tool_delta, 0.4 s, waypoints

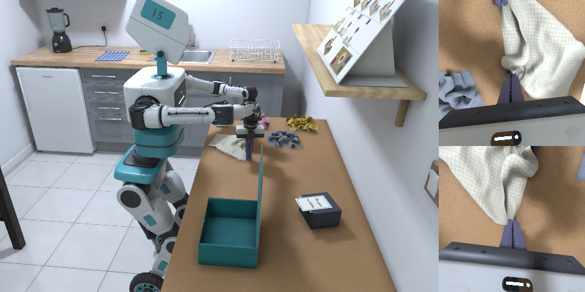R 146 859 1507, 0 100 0, 100 0 5, 3. L 153 849 1687, 0 100 0, -100 0 2, 2. Base. Camera 1673, 0 47 88, 100 0 0

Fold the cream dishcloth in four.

R498500496500500500497 L501500495500500500498
